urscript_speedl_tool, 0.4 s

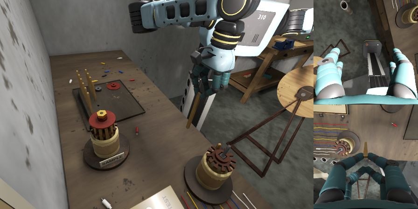R 168 238 371, 0 100 0, -55 0 84, 4, tips 19 -10 131, 19 10 131, -19 5 130, -19 -5 130. L 588 131 443, 0 100 -1, -100 0 -7, 112, tips 19 66 131, 19 -66 131, -19 -66 131, -19 66 131. Base. Camera 1390, 7 63 77, 99 -11 0

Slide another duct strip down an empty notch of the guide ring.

speedl(in_tool([-0.113, -0.207, -0.042, 0.00, 0.01, -0.03]), a=5) # right
rq_move(255) # right
set_thumb([0.000, 0.000, 0.000]) # right
set_index([0.000, 0.000, 0.000]) # right
set_middle([0.000, 0.000, 0.000]) # right
set_ring([0.000, 0.000, 0.000]) # right
speedl(in_tool([0.000, -0.001, 0.000, 0.00, 0.00, 0.00]), a=5) # left
rq_move(0) # left
set_thumb([0.000, 0.000, 0.000]) # left
set_index([0.000, 0.000, 0.000]) # left
set_middle([0.000, 0.000, 0.000]) # left
set_ring([0.000, 0.000, 0.000]) # left
set_base([0.000, 0.000, 0.000])
